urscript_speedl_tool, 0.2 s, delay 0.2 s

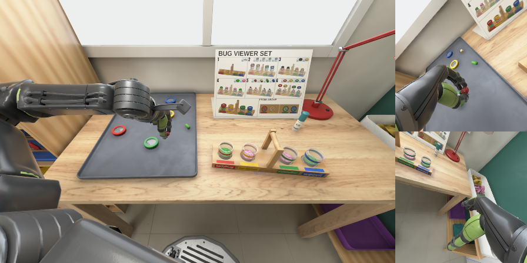R 498 272 -76, 0 100 0, 47 0 88, 96, tips 15 -12 123, 21 106 124, 4 106 125, -13 107 122, -28 104 102. L -112 355 358, 0 100 1, -5 1 -100, 15, tips 15 -27 124, 24 -57 126, 6 -58 125, -10 -41 57, -22 -42 51. Base. Head 20 45. Camera 1192, 0 71 71, 100 0 0

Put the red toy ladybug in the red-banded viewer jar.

speedl(in_tool([-0.002, 0.001, 0.001, 0.00, 0.00, 0.00]), a=5) # right
rq_move(0) # right
set_thumb([0.000, 0.000, 0.000]) # right
set_index([0.000, 0.000, 0.000]) # right
set_middle([0.000, 0.000, 0.000]) # right
set_ring([0.000, 0.000, 0.000]) # right
set_little([0.000, 0.000, 0.000]) # right
speedl(in_tool([0.294, -0.021, -0.048, -0.04, -0.02, 1.03]), a=5) # left
rq_move(254) # left
set_thumb([0.000, 0.000, 0.000]) # left
set_index([0.000, 0.000, 0.000]) # left
set_middle([0.000, 0.000, 0.000]) # left
set_ring([0.000, 0.000, 0.000]) # left
set_little([0.000, 0.000, 0.000]) # left
set_base([0.000, 0.000, 0.00])
set_head([0.00, 0.00])
